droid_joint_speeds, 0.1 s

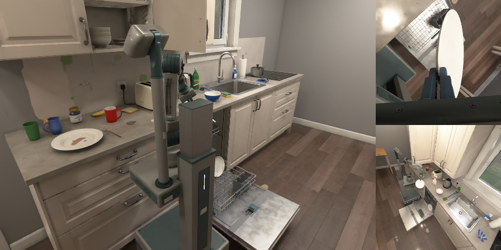R joints 12 -7 -33 125 -37 62 3, 218 -322 1023, -29 -38 -88, -41 -78 47, 4. Torso joints 426. Base. Camera -805 620 1508, 69 -60 -40, -66 -75 -1

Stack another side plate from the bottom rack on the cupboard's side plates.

[-0.27, -0.41, 0.58, -0.22, -0.11, 0.93, 0.07, 1.00, 0.000, 0.000, 0.000, 0.00]
